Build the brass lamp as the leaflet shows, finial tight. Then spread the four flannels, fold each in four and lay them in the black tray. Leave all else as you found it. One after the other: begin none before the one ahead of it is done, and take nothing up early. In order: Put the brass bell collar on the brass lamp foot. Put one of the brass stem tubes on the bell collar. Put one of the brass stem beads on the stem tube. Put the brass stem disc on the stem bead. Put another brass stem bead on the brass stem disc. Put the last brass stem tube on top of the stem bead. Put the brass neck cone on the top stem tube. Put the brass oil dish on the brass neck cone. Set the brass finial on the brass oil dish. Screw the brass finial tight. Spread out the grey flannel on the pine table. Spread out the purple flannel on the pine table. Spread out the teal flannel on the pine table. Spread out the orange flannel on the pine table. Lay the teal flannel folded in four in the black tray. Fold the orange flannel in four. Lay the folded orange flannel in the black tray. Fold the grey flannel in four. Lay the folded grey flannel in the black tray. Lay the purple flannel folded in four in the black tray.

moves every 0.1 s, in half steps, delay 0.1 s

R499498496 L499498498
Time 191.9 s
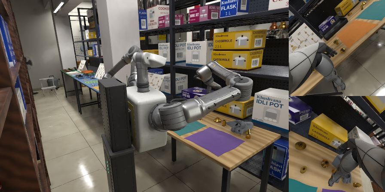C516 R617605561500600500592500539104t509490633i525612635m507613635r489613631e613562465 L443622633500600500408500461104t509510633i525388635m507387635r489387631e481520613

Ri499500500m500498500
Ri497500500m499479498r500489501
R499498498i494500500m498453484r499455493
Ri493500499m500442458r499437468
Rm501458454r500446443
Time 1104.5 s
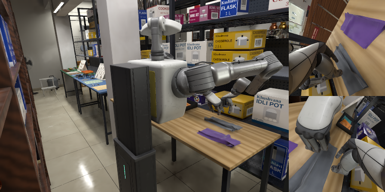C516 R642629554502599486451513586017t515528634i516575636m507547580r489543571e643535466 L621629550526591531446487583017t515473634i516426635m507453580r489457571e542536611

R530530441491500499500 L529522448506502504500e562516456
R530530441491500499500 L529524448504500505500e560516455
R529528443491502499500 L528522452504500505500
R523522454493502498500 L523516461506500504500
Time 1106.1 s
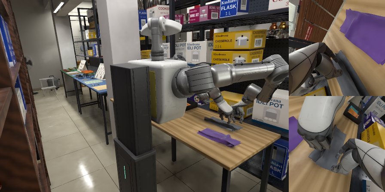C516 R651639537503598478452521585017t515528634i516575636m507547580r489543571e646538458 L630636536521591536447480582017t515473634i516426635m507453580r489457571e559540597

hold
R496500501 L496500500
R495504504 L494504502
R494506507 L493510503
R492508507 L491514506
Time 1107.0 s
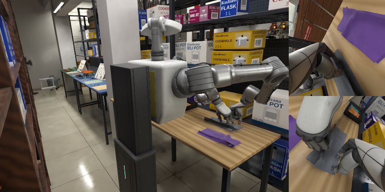C516 R650642539503597478452521585017t515528634i516575636m507547580r489543571e645541461 L628641538521591536447480582017t515473634i516426635m507453580r489457571e557545599

R494510507 L495516504
R495510504 L498516505
R496508501 L499512503
R497506499 L498506501
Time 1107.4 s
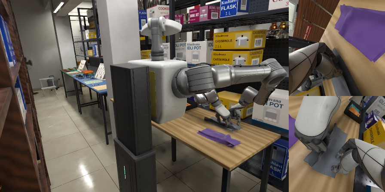C516 R649645541503597478452521585017t515528634i516575636m507547580r489543571e644543463 L627645539521591536447479582017t515473634i516426635m507453580r489457571e556548599

L498502501
hold
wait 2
Ri500500499
hold
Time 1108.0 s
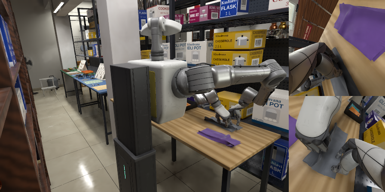C516 R649645541503598478452520585016t515528634i516574636m507547580r489543571e644544463 L627645539521591536447480582017t515473634i516426635m507453580r489457571e556548600

L497500499
R497500499 L497500497
L494500496
L491498495
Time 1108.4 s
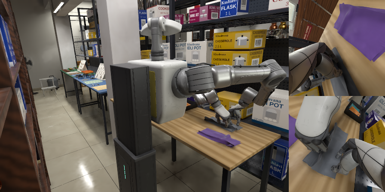C516 R649645541503598478452520585016t515528634i516573635m507547580r489543571e644544463 L627645539521591536447480582017t515473634i516426635m507453580r489457571e556549600

Ri500500501 L490498496
L490500496
Ri500501501 L491500493
L490498491
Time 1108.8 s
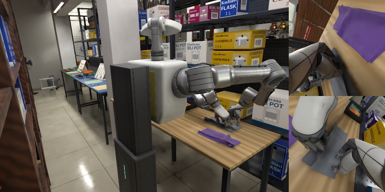C516 R649645541503598478452520585016t515528634i517573635m507547580r489543571e644544463 L625645538521591536447480582017t515473634i516426635m507453580r489457571e555549600

L488498492
L489500494
Ri499502500 L491500495
L489498494
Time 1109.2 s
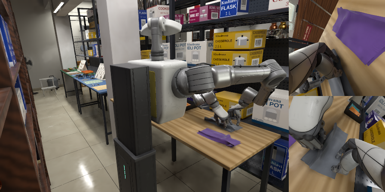C516 R649645541503598478452520585016t515528634i517573635m507547580r489543571e644544463 L623645536521591536447480582017t515473634i516426635m507453580r489457571e555550600

L489498494
L489500494
L491500493
L491498495
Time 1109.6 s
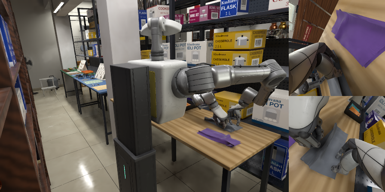C516 R649645541503598478452520585016t515528634i516573635m507547580r489543571e644544463 L621645535521591536447480582017t515473634i516426635m507453580r489457571e554551601

Ri499502501 L494498496
hold
L497500499
hold
Ri500503500
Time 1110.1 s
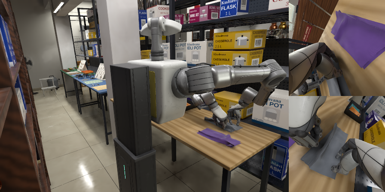C516 R649645541503598478452520585016t515528634i516573635m507547580r489543571e644544463 L621645535521591536447480582017t515473634i516426635m507453580r489457571e554551601

hold
R497500499 L498498501
R496494501 L496492501
R495488504 L495486504
R492482507 L494482511
R489478511i500499500 L492484518e496474506
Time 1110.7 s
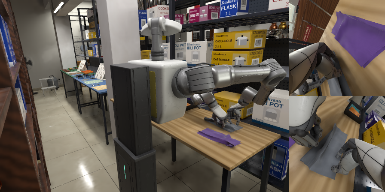C516 R648643542503598478452521585017t515528634i516575636m507547580r489543571e644542463 L620643536521591536447480582017t515473634i516426635m507453580r489457571e553549602

R487484516i500498500 L491488525e489480511
R485492521 L490494530e482486516
R484498524 L489498532e481490516
R482498524 L491496532
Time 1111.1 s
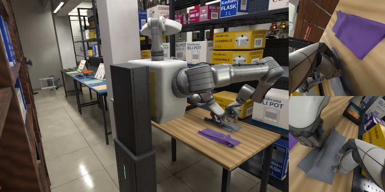C516 R645641547503597478452521585017t515528634i516574636m507547580r489543571e643541467 L618642542521591536447480583017t515473634i516426635m507453580r489457571e550545605

R482498524 L491496532
R481498523 L492498529
R483498522 L496500527
R485500521 L500504526
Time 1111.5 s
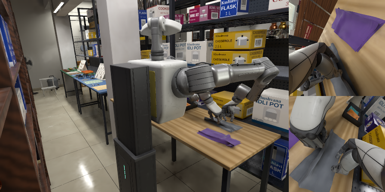C516 R642641552503597478452521585017t515528634i516574636m507547580r489543571e641542472 L617641549521591536447480583017t515473634i516426635m507453580r489457571e546544608

R485508517 L505510524
R489516511 L510514520
R494518507 L509514512
R496514501 L504512505
